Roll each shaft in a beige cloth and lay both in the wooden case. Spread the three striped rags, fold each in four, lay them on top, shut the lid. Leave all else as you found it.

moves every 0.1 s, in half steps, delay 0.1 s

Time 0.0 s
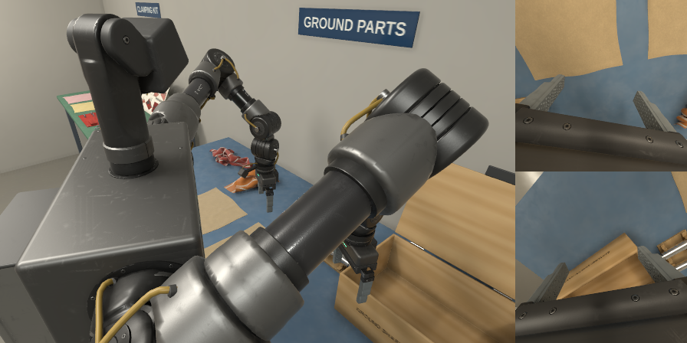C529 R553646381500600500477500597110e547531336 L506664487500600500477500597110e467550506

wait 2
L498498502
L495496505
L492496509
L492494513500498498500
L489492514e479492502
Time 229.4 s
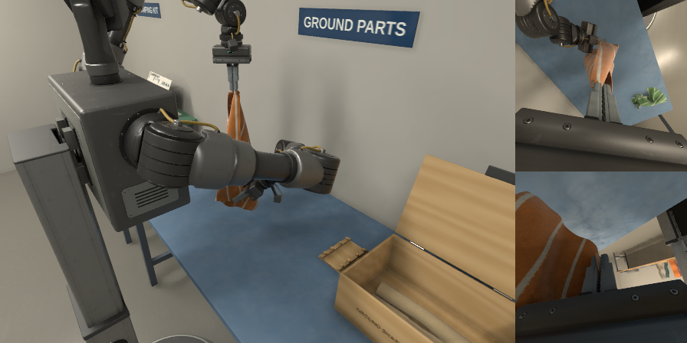C529 R478663489426566511485499401002e537595424 L482564501499600500400499509002e418481516

R509476481490508490500 L480490521503466505500
R512474480490508490500 L476490522503466505500
R514472480490508490500 L475490524503468505500
R514470478490508490500 L473492526503466505500
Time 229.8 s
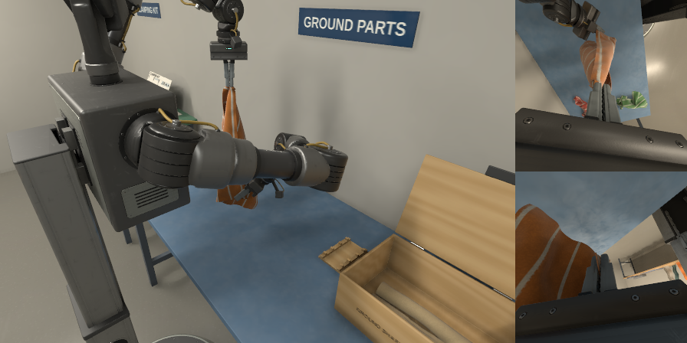C529 R481658486431571510479493402002e541592421 L478562505496600502401496485002e415480518

R514468476490510490500 L473492528503466505500
R514466476490510490500 L473494528503466505500e486504520
R514462476490508490500 L473494528503466505500e489510527
R515460474490508490500 L471496527501466504500
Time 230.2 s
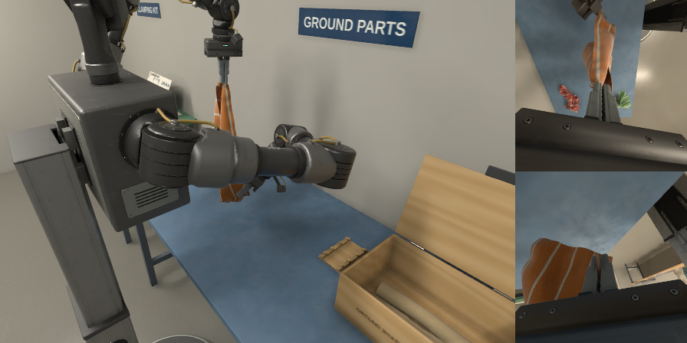C529 R484651481437577509472488405002e544587417 L472560511493600502407494463002e412480520

R515458474490508490500 L470496529503466505500
R516456477490508490500 L470498529503466505500
R514454476490508490500 L469500525503466505500
R514452476490508490500e513442496 L469502525501466504500
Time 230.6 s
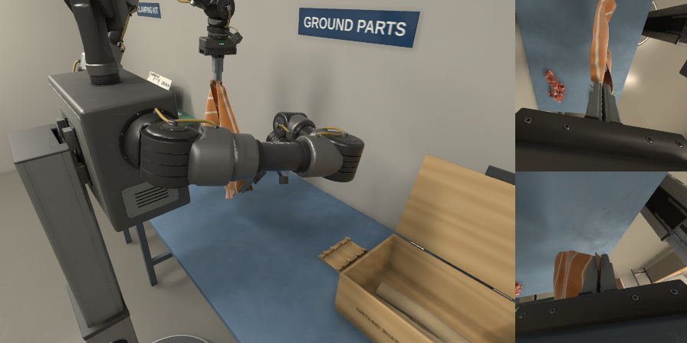C529 R487643476443582507466484407002e547580414 L467560516490599502419493442002e409481525

R514452476488508490500e511432494 L469504527503466505500
R514452478488508490500e509430497 L470508529503466505500
R512452478490508490500e509436497 L471510527503466505500
R514450478490508490500e505432495 L471512525501466504500e481504515
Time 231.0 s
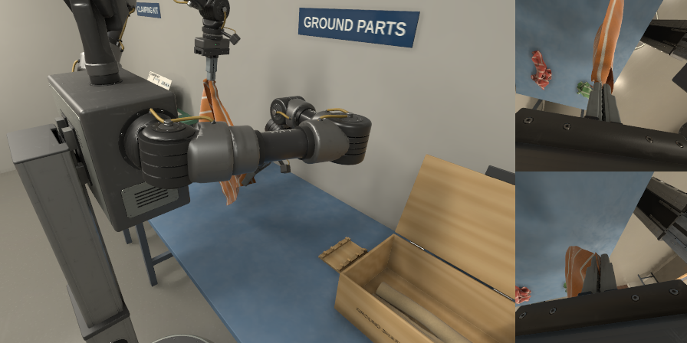C529 R490634472449586504459480411002e550568413 L461561522487599501435492425002e406482529

R512450478490508490500e503436496 L469512523503466505500e479504513
R512450480490508490500e498442498 L470516521503466505500e483508517
R509450481490508490500e496438499 L472516521503466505500e486512524
R511450486490508490500e494430499 L474520522501466504500e487514526
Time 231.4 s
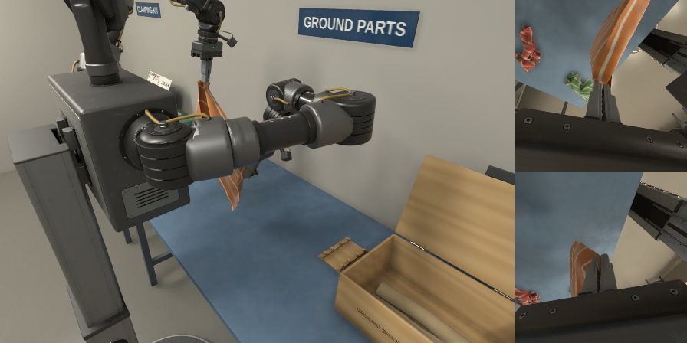C529 R492624468456590501453477415002e550556412 L455564526484599499454491412002e402484532

R509452485490508490500e490432500 L476522522501466504500
R508452487490508490500e488432500 L476524520503466505500
R508454487490508490500e486432500 L477524516503466505500
R506454487490508490500e483438503 L477526512503466505500
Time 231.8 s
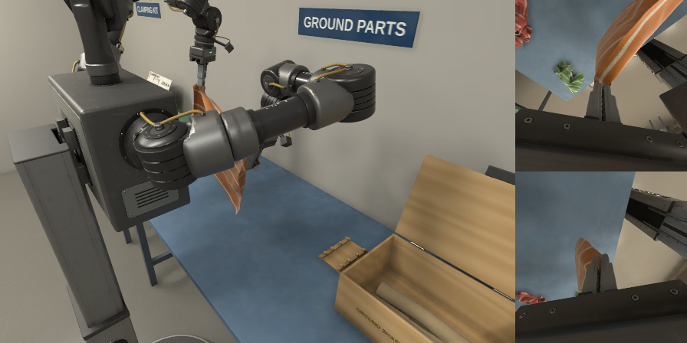C529 R494614465462592497446475419002e549543412 L450569531481598496476492403002e400487537

R506456489488510490500e483446505 L479528513503466505500
R504458491488510490500e479444506 L479528513503466505500
R505458493490508490500e475436504 L481528513501466504500
R503458494490508490500e475440504 L482528511502466502500
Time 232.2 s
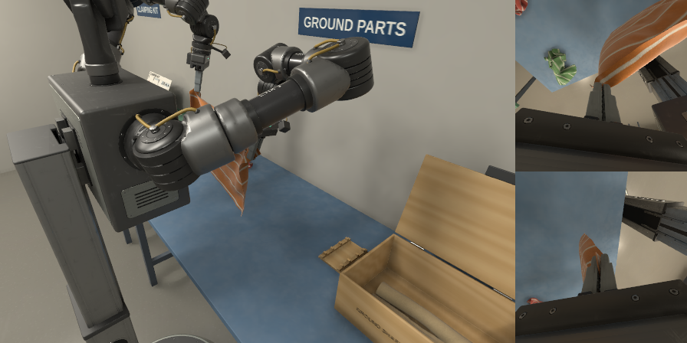C529 R495605463468595492439473425002e545531413 L446574533479598493500493400002e398490543

R503460494490508490500e470442507 L484528509504466503500
R501462496490508490500e468442507 L484528507503466505500
R501464496490508490500e468448509 L487528506503468505500
R500466498490508490500e470456511 L487528504501468504500
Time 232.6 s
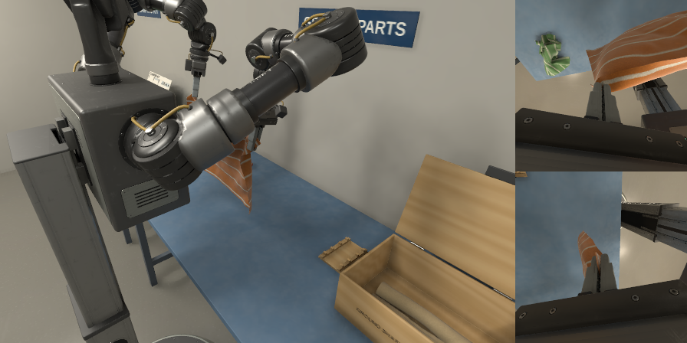C529 R496598462475596487434473430002e539519413 L443580535479597490523495403002e396495548

R500468498490510490500e468456510 L489526504501466504500
R500470500490510490500e463454512 L491522505503466505500
R498472500490508490500e461456511 L491522503503466505500
R498474500490508490500 L492520501504466503500
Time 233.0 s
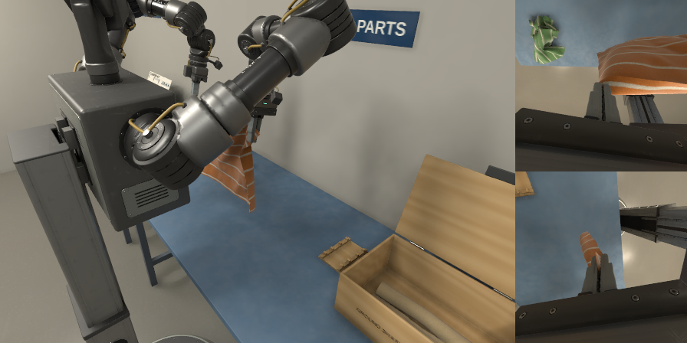C529 R496591462480596482427473437002e533510416 L441585536478597487545498411002e394499552

R498478500490508490500 L494516499502468502500
R500486500493506493500 L496510499502478502500
hold
hold
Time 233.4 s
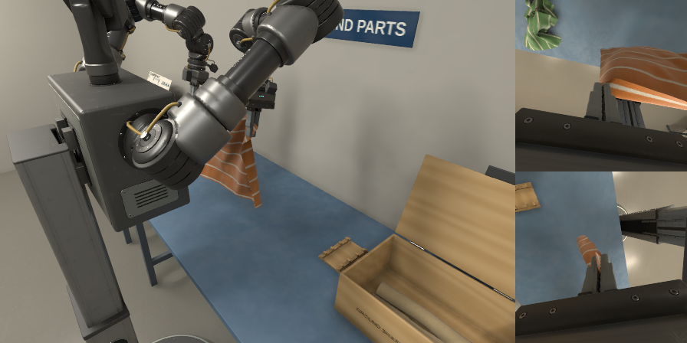C529 R495588462485596477423474442002e527504419 L439588536480597484561500420002e393502555

hold
hold
hold
hold
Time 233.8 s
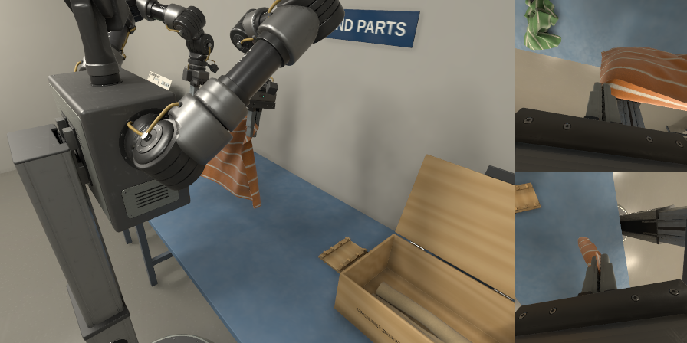C529 R496588461485596477423474442002e526504419 L440588536479597484561500420002e393502555

L497500504
hold
hold
hold
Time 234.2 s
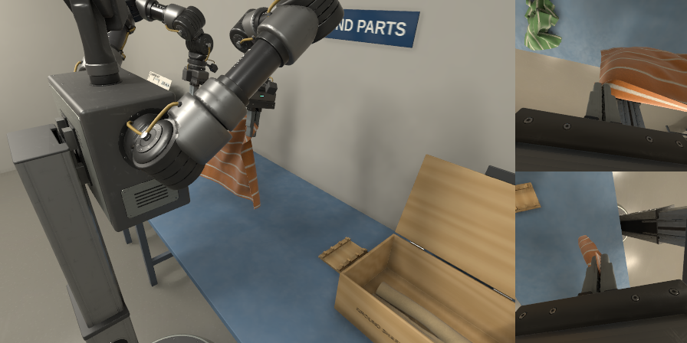C529 R495588462485596477423474442002e526504419 L439588536479597484561500420002e393502555

L500500498
hold
hold
hold
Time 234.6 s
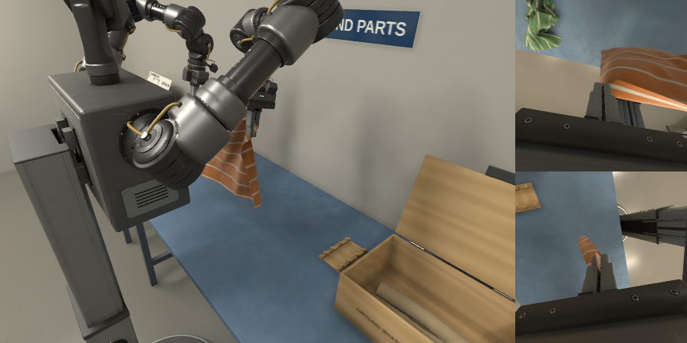C529 R496588462485596477423474442002e526504419 L440588536479597484561500420002e393502555

L500500500
hold
hold
hold
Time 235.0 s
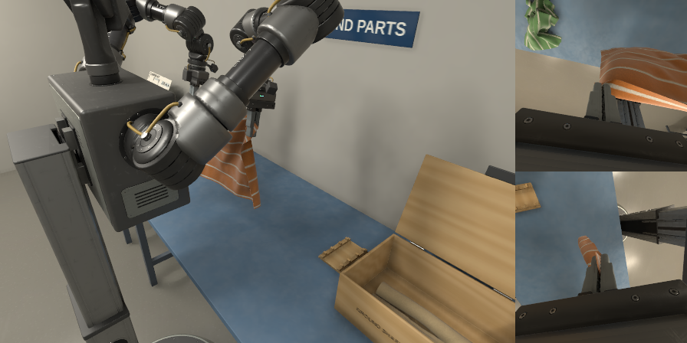C529 R496588462485596477423474442002e526504419 L440588536479597484560500420002e393502555

hold
hold
hold
hold
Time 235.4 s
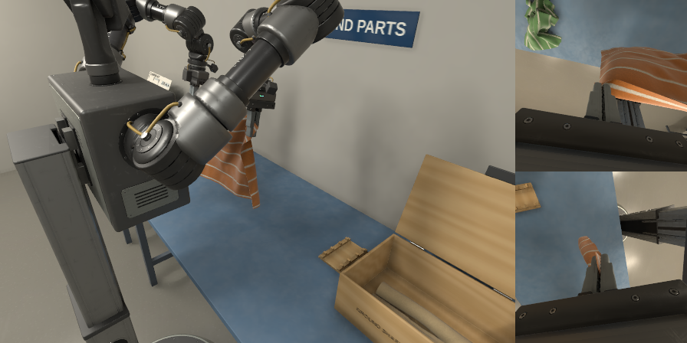C529 R496588462485596477423474442002e526504419 L440588536479597484560500420002e393502555

hold
hold
hold
R500508500e500508498 L500508500e500506498
R500524500e500524498 L500524500e500522498
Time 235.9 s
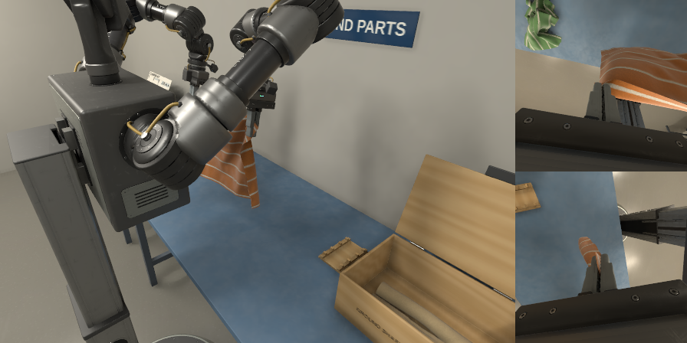C529 R496588462485596477423474442002e526504419 L440588536479597484560500420002e393502555

R500542500e502542500 L500542500e500540500
R500550500e502548500 L500550500e502550502
R500548500e502548500 L500550500e502548502
R500538500e498540498 L500538500e498540498
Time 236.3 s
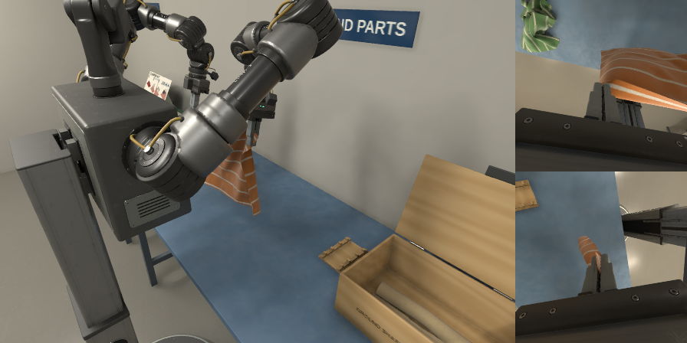C529 R495596462485596477423474442002e527511419 L440597536479597484560500420002e393509555

R498522500e499526496 L498522500e498526498
R498508498
hold
hold
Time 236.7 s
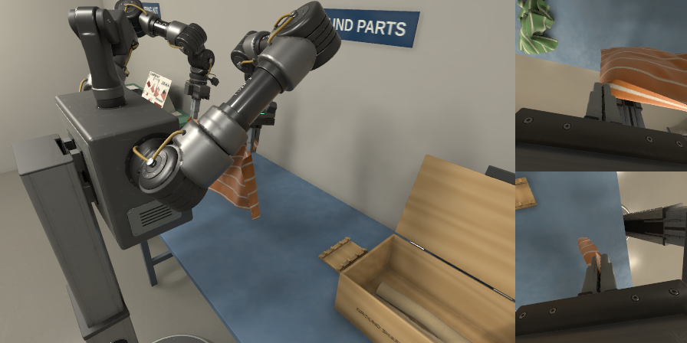C529 R495600462485596477423474442002e526517419 L439600536479597484560500420002e393515555

hold
hold
hold
hold
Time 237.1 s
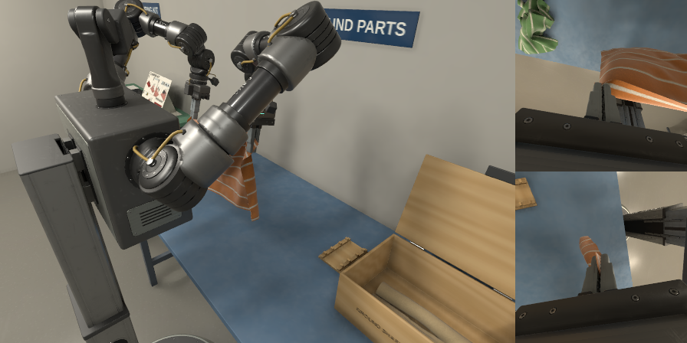C529 R495600462485596477423474442002e527517419 L440601536479597484560500420002e393515555

hold
hold
hold
hold
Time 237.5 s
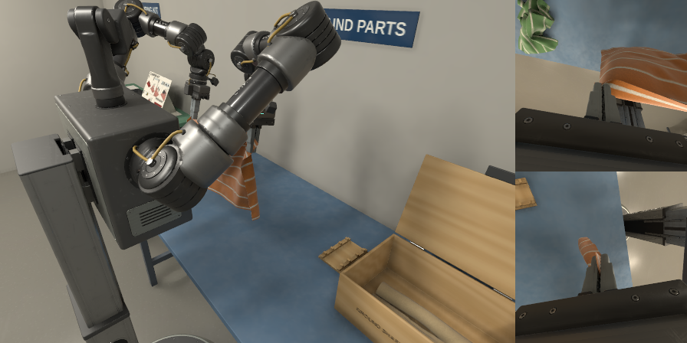C529 R495600462485596477423474442002e527517419 L439600536479597484560500420002e393515555

hold
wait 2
R493510493500500502500 L491510492500500502500
R484524485499500504500 L482524485497500504500
R474538477497502508500 L473538479495500507500
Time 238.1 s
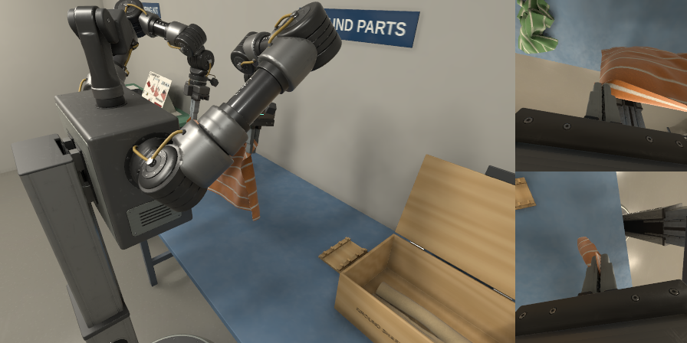C529 R495601461484596477423473442002e527517419 L438602535479596484560500420002e393515555

R468546474496502509500 L468546474495500507500
R464550471496502509500 L464550471495500507500
R465550469496500509500 L463550471495500507500
R463550467496500509500 L461550471492500509500
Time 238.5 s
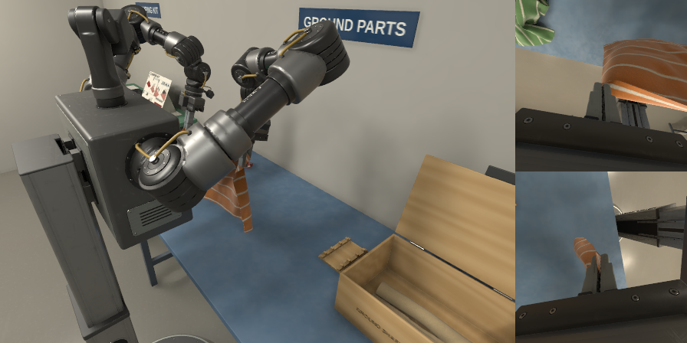C529 R488611456478594475425467443002e532525419 L432611530474595481560500420002e393520559

R465550469496500509500 L461550469492500509500
R466552472494502509500e518546511 L463552471492500509500e507550528
R468556474494502509500e518548513 L468552474494500509500e512552526
R479558482e516548515 L478556484e516548523
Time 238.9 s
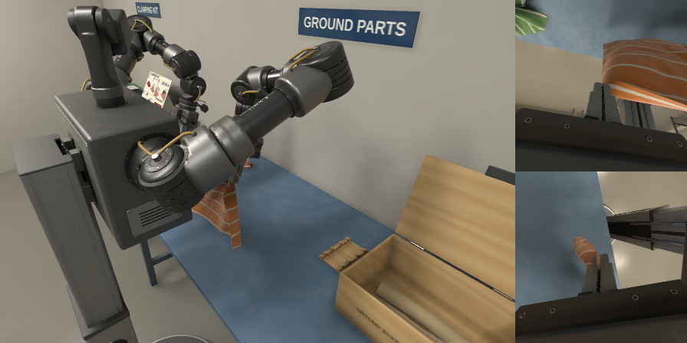C529 R481621450473592472426461445002e537534421 L425621524469592476560500420002e394528564

R492558490e512546514 L491558492e521540518
R508558501502500500500e508540514 L504558503502500498500e524536512
R518556511505500497500 L516556513503500494500
R529554521505500495500 L528554523505500493500
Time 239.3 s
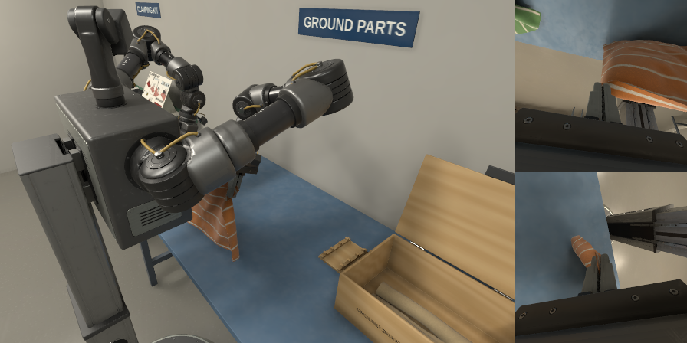C529 R480633449471591471427460445002e539543425 L423633523467591476560500420002e398537567

R536550527505500493500 L536552529505498493500e520552514
R539548531505500493500 L539550531507500493500e522550512
R543548532507500493500 L541548532507500493500e523540508
R543548532507500493500 L543548532508500491500e526532503
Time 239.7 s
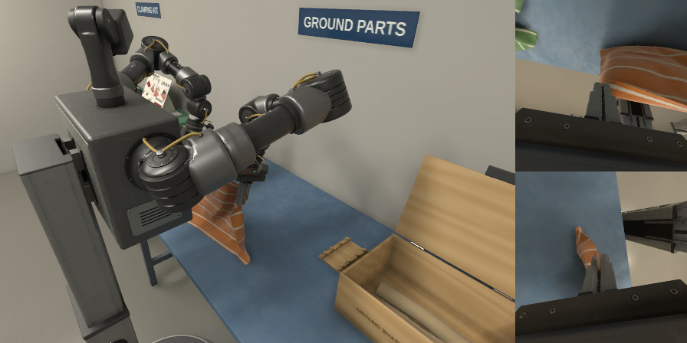C529 R487643454475593474425465443002e539549427 L430643529472594479560500420002e402546570

R543546530508500491500 L543546532506500491500e525524498
R543548530506500491500 L543548532506500491500e522526500
R541548530505500493500 L543546532505500493500
R541546532507500493500 L541546532507500493500
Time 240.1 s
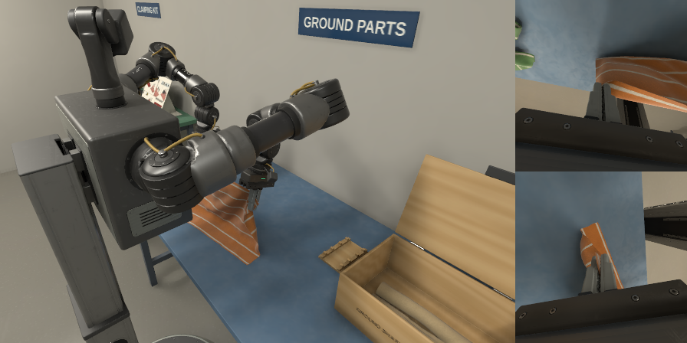C529 R496653460480595478424471442002e539555430 L439653535477596482560500420002e407552570

R543546534507500493500 L541548534507500493500e520540502
R543546532508500491500 L543548532508498491500e513550504
R543546532506502491500 L543546532506498491500
R541546532506502491500 L541546532505500493500
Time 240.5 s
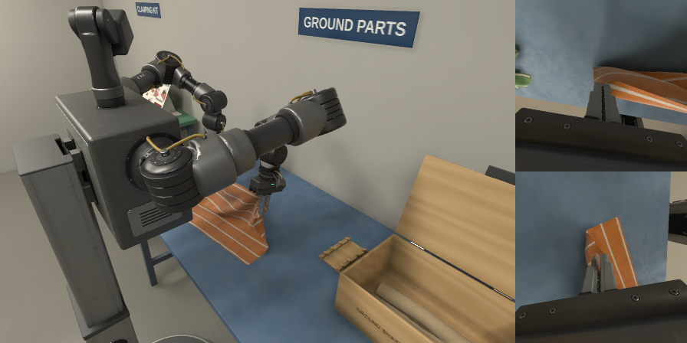C529 R504662467485597482423477441002e539560432 L448662541481597486560500420002e412560570

R543548532505500493500 L541548534505500493500
R543548530507500493500 L543546532507500493500
R543546530507500493500 L543546532508500491500
R541546532508500491500 L543546532508500491500
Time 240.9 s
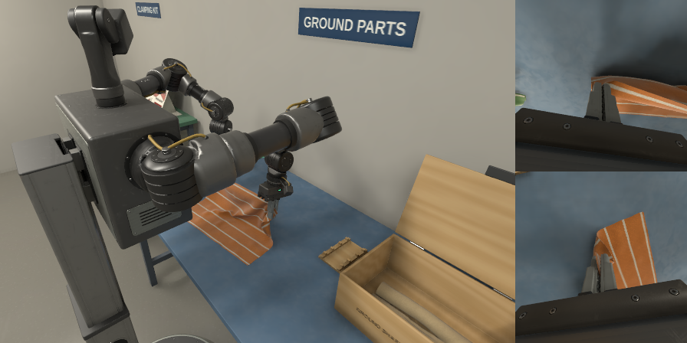C529 R513671473489598485421483441002e537567435 L456671548486598489560500420002e417567569

R541546532506500491500 L541546532506500491500
R541546534505500493500e486530520 L541546532505500493500
R543546532507500493500 L543548534505500493500
R543544532507500493500e492544511 L543546532507500493500
